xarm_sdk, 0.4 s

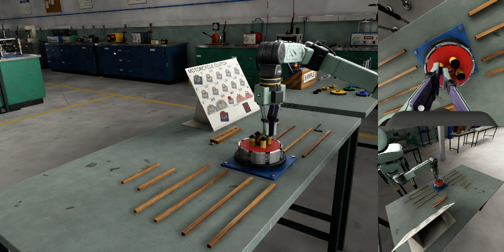R 449 477 116, 0 0 -100, 20 98 0, 5. Base. Camera -206 1265 468, 77 -55 -31, -59 -80 -4
arm.set_servo_cartesian([449.1, 477.1, 116.4, 179.9, 0.0, 168.3])
arm.set_gripper_position(38)
base.move(0.0, 0.0, 0.0)

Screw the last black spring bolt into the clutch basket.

arm.set_servo_cartesian([451.2, 476.8, 116.3, 179.5, 0.0, 113.3])
arm.set_gripper_position(45)
